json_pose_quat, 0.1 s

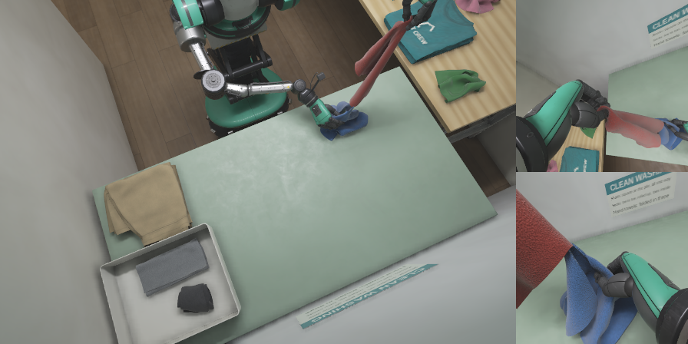R 661 216 63, 35 76 -55, 93 -31 17, 0, tips 30 58 116, 16 59 126, 4 48 121, -13 51 122, -27 52 110. L 611 341 488, 12 -3 -99, -92 -38 -10, 0, tips 16 -44 123, 25 -58 127, 4 -54 126, -13 -48 121, -28 -50 110. Base. Camera 1059 -291 1206, -27 9 -96, 38 92 -2
{"right": {"position": [0.661, 0.216, 0.063], "rotation": [0.212, -0.688, -0.547, -0.426], "gripper": 0.000, "thumb": [0.030, 0.058, 0.116], "index": [0.016, 0.059, 0.126], "middle": [0.004, 0.048, 0.121], "ring": [-0.013, 0.051, 0.122], "little": [-0.027, 0.052, 0.110]}, "left": {"position": [0.611, 0.341, 0.488], "rotation": [0.022, -0.828, 0.558, -0.058], "gripper": 0.000, "thumb": [0.016, -0.044, 0.123], "index": [0.025, -0.058, 0.127], "middle": [0.004, -0.054, 0.126], "ring": [-0.013, -0.048, 0.121], "little": [-0.028, -0.050, 0.110]}, "base": [0.000, 0.000, 0.000]}

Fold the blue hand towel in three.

{"right": {"position": [0.661, 0.215, 0.059], "rotation": [0.214, -0.696, -0.542, -0.420], "thumb": [0.020, 0.071, 0.109], "index": [0.020, 0.037, 0.117], "middle": [0.005, 0.047, 0.120]}, "left": {"position": [0.609, 0.341, 0.489], "rotation": [0.024, -0.829, 0.556, -0.060], "thumb": [0.019, -0.074, 0.106], "index": [0.020, -0.035, 0.117], "middle": [0.004, -0.044, 0.121], "ring": [-0.013, -0.049, 0.121], "little": [-0.028, -0.051, 0.110]}}
